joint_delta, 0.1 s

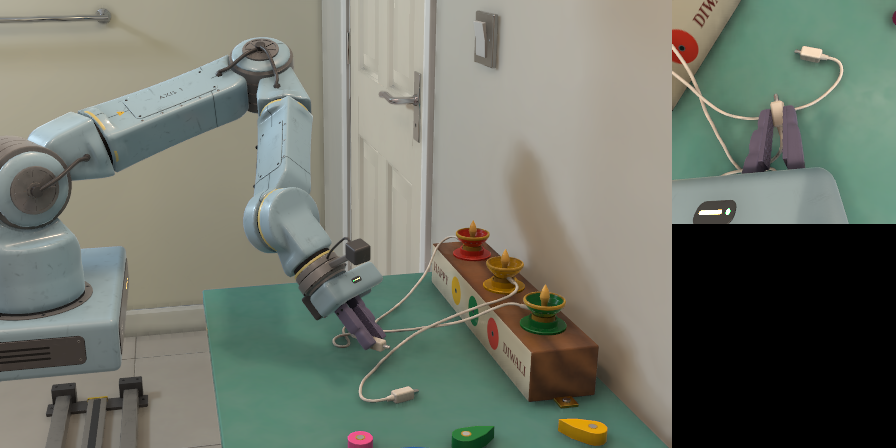R joints -28 72 -68 131 132 51 79, 505 -240 44, 49 -54 -68, -74 -67 0, 12. Torso joints 523. Camera 277 -1261 533, 17 94 -31, 98 -18 -1

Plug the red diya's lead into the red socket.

R539497498469451586409488
